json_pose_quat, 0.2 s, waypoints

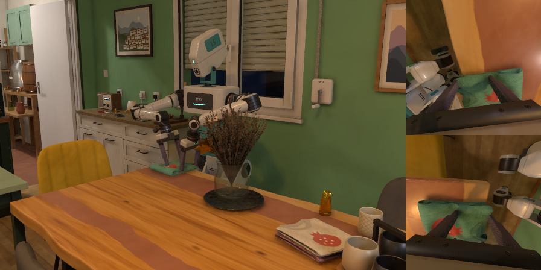R 384 24 789, -5 30 -95, -99 10 8, 91. L 397 150 787, -10 -27 -96, 99 -10 -8, 91. Base. Camera 1766 1462 1342, -73 -65 -20, -66 75 0
{"right": {"position": [0.384, 0.024, 0.789], "rotation": [0.081, -0.658, 0.738, 0.129], "gripper": 0.091}, "left": {"position": [0.397, 0.150, 0.787], "rotation": [0.065, 0.730, 0.668, -0.130], "gripper": 0.091}, "base": [0.000, 0.000, 0.000]}

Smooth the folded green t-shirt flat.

{"right": {"position": [0.379, 0.024, 0.788], "rotation": [0.081, -0.658, 0.738, 0.125], "gripper": 0.094}, "left": {"position": [0.393, 0.150, 0.787], "gripper": 0.094}}
